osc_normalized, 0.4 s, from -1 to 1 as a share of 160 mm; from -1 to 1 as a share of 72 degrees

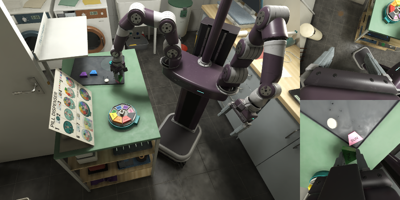R 227 -490 84, 1 -2 -100, -99 10 -1, 37. L 350 259 308, 33 -28 -90, -64 -77 1, 94. Base. Camera 912 165 1009, -54 -30 -79, -54 84 4

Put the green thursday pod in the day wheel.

[0.226, 0.383, 0.047, 0.002, -0.006, -0.226, 0.42, 0.001, 0.002, -0.001, 0.000, 0.000, 0.000, -1.00, 0.000, 0.000, 0.000]
